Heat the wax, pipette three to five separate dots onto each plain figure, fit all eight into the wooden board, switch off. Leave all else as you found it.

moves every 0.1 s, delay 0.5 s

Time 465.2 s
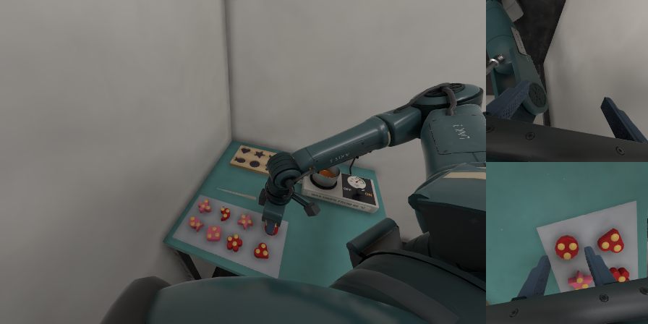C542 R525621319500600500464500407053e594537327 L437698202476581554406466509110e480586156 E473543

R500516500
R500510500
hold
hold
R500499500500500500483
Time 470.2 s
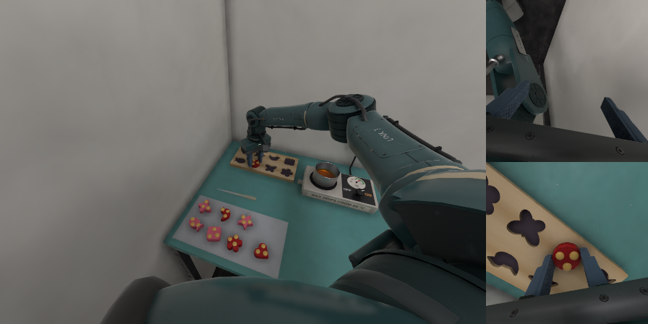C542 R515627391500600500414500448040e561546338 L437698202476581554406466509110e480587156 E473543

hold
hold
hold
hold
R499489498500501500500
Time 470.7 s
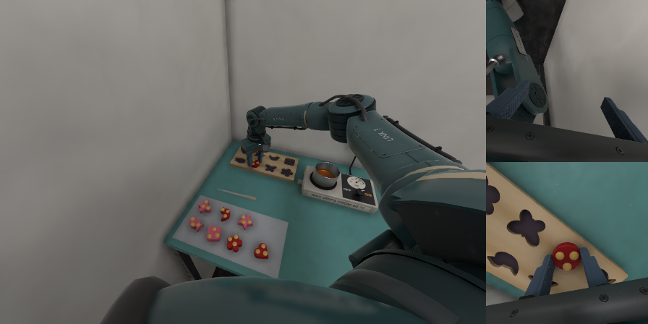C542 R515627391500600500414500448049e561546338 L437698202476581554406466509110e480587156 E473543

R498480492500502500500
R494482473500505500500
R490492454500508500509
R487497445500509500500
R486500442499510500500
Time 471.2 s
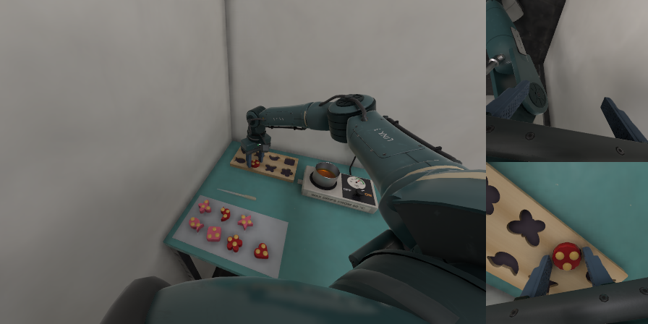C542 R515627391500600500414500448048e562545338 L437698202476581554406466509110e480587156 E473543

R486501441499511499500
R486501441499511499500
R486501440499510500500e500496499
R487501440500510500500e496497501
R486501440500511500500e490500503
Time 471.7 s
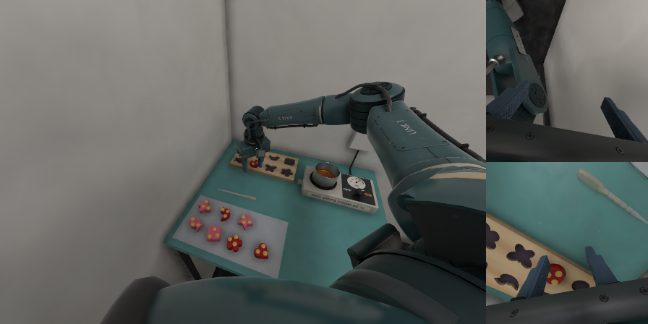C542 R510621370500600501409500459057e572538336 L437698202476581554406466509110e480587156 E473543

R486501440499511500500e485502504
R487501443499510500500e480504504
R488501446499510500500e476506504
R490501458500508500500
R493500471500505500500
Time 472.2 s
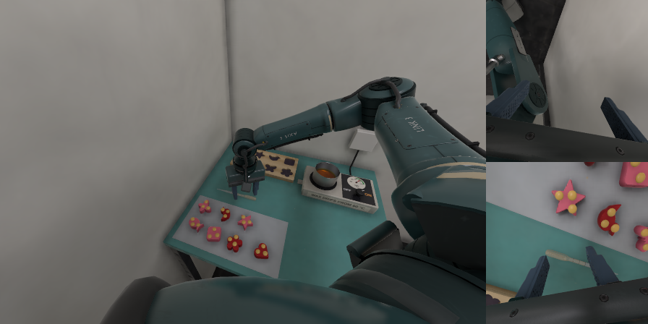C542 R503621338500600501402501478057e571537337 L437698202476581554406466509110e480586156 E473543

R497500486499503500500
hold
R500500500
hold
R500502500
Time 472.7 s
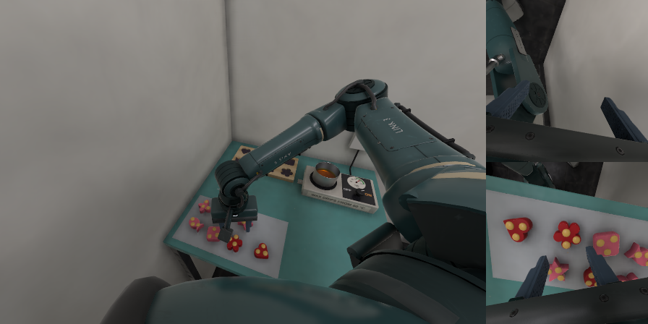C542 R497622311500600501400500494057e561539338 L437698202476581554406466509110e480586156 E473543

R500509500
R501516500
R501518500
R500515500
R500509500
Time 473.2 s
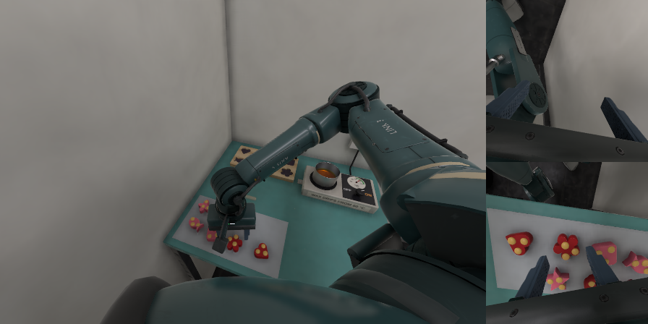C542 R497622309500600500400500496057e560540338 L437698202476581554406466509110e480586156 E473543

R500503500
hold
R500499501500500500483
R500500500
hold
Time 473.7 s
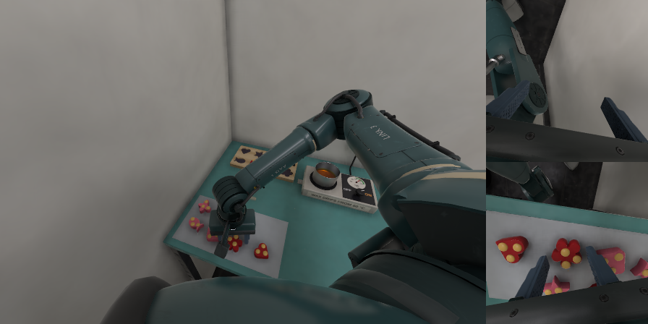C542 R497629308500600500400500496057e559544338 L437698202476581554406466509110e480586156 E473543

hold
hold
R500500500500500500495
hold
hold
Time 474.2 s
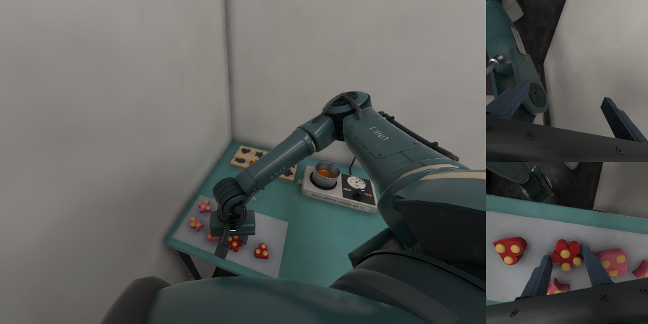C542 R497629309500600500400500496045e559544338 L437698202476581554406466509110e480586156 E473543

R500489501
R502478503500499500500
R510476515500494500500e519480499
R520481528500489500500e531479495
R528489539500486500500
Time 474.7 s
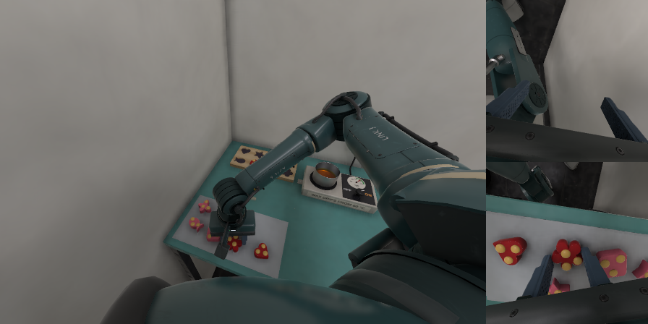C542 R497629309500600500400500496044e559544338 L437698202476581554406466509110e480586156 E473543

R531496545500484500500
R533500547500483500500
R534501547500482500500
R534500548500482500500
R533500548500482500500e522495489
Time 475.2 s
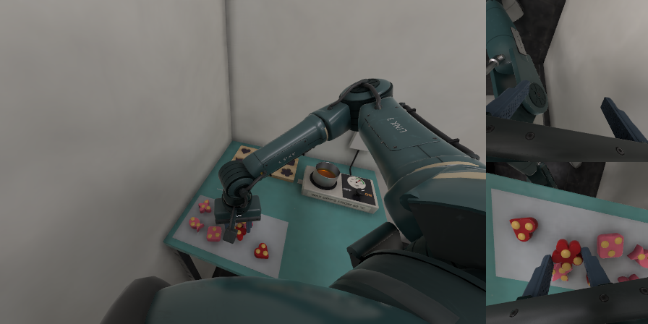C542 R503620317500600500401500485044e572536336 L437698202476581554406466509110e480587156 E473543

R533500548500482500500
R533500547501482500500
R534500547501482500500
R533500547500482500500
R532500545500483500500
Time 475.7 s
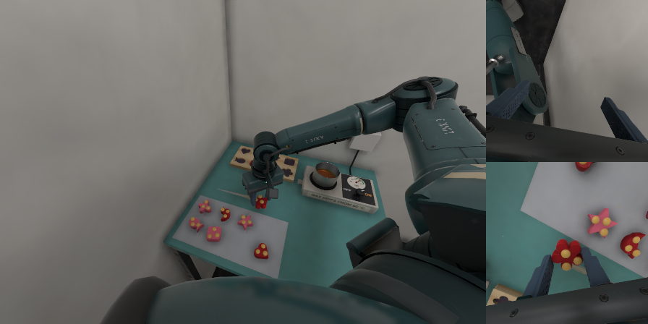C542 R521619343500600499411500455044e589535330 L437698202476581554406466509110e480587156 E473543

R529501540501485500500
R519507527501489500500
R510512515500494500500
R503509506500497499500
hold
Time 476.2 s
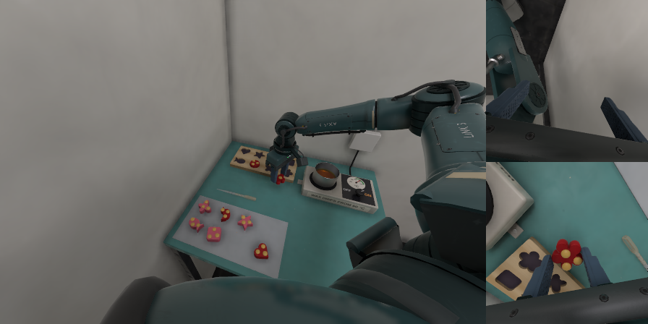C542 R540620372500600499433499426044e594536327 L437699202476581554406466509110e480587156 E473543

R500500500501500500500
hold
hold
R500501500
R500502500
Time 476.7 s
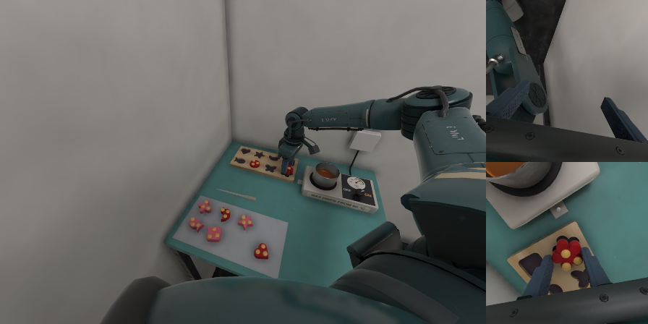C542 R546623380500600500441500419044e591538328 L437699202476581554406466509110e480587156 E473543

R501504500
R501505500500501500500
R501505500
R500504500
R500504500
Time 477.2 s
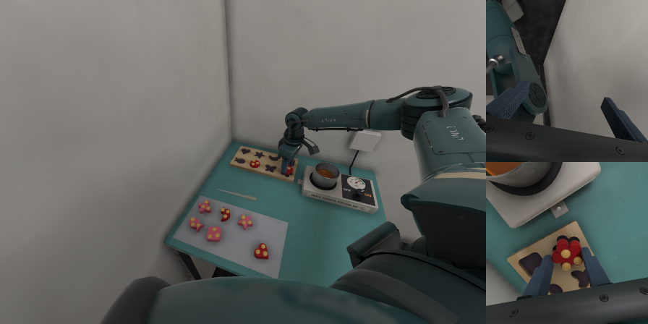C542 R546624380500600500441500419044e592538328 L437699202476581554406466509110e480587156 E473543

R500504500
R500504500
R500504500
R500503500
R500502500
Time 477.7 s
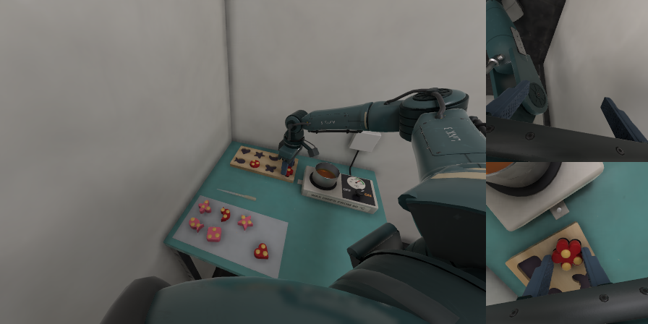C542 R546626380500600500440500420044e591539329 L437699202476581554406466509110e480587156 E473543

R500500500
hold
hold
hold
hold
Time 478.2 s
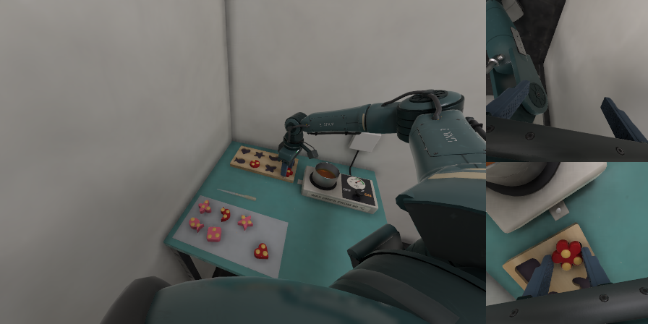C542 R546628380500600500440501420044e591540329 L437699202476581554406466509110e480587157 E473543

hold
R500500500500500500510
R500500500500500500508
hold
hold
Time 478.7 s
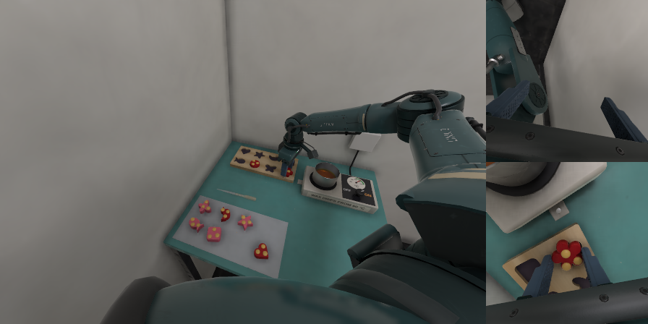C542 R546628380500600500440500420044e591540329 L437699202476581554406466509110e480587156 E473543

hold
hold
R497489499
R491479496500502500500
R474482486501506501500
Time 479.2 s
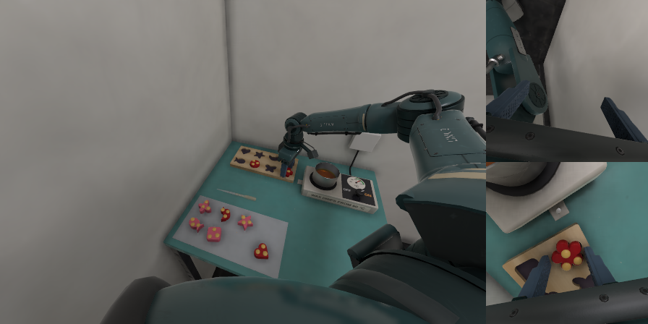C542 R546628380500600500440500420052e591540329 L437699202476581554406466509110e480587156 E473543

R457491476502509501496
R448498471502511501500
R445500470502512502500
R445501470502512502500e472497512
R444501470502511502500e466497514
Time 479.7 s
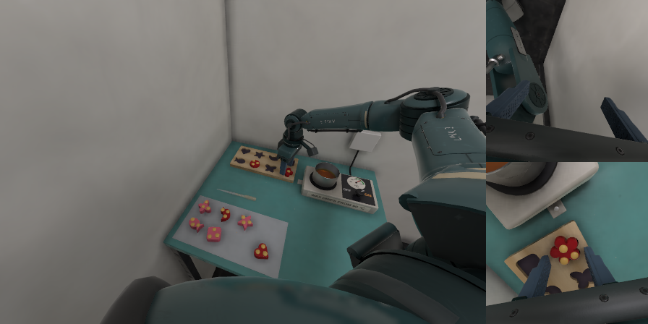C542 R543622379500600501438501421052e591538329 L437699202476581554406466509110e480587156 E473543

R444500470502512502500e463499513
R446501471502512502500e462500511
R445501471502512502500
R445500470502512502500
R447500471503511502500
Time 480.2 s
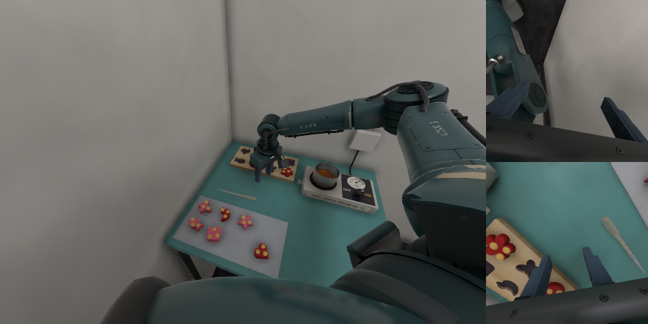C542 R515621362497600505424501436048e578537334 L437699202476581554406466509110e480587156 E473543

R450501473502511502500
R460501478501509501500
R473500485501506501500
R487500493501503501500
hold
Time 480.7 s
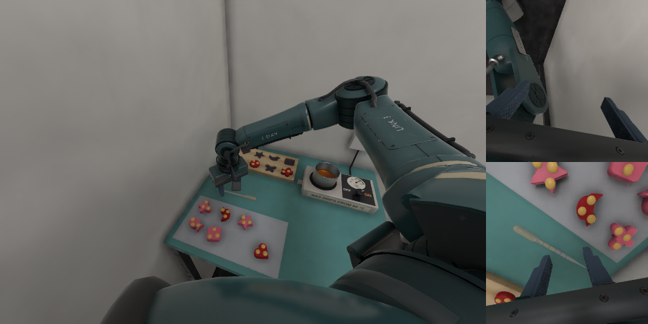C542 R485621346496599510411501454048e555538339 L437699202476581554406466509110e480587156 E473543

hold
hold
hold
R500508501
R500516502
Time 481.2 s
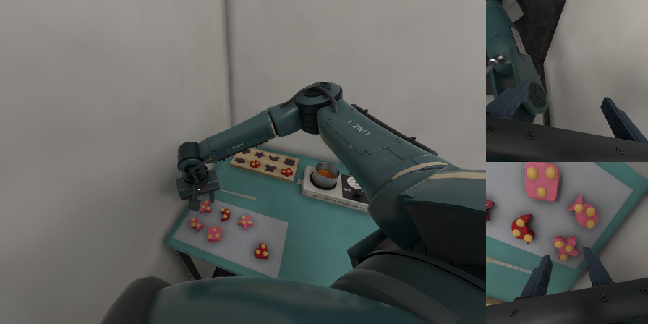C542 R470621337495599513407500464048e542540338 L437699202476581554406466509110e480587156 E473543

R500519502
R499516502
R499509501
hold
hold
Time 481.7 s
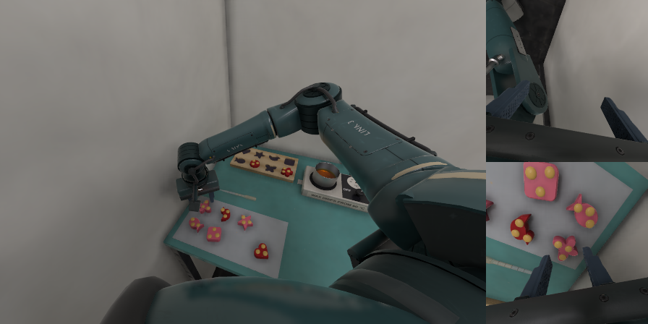C542 R470624338495599513407500464048e542542338 L437699202476581554406466509110e480587156 E473543

R500499500500501500483
Re498496500
hold
hold
hold
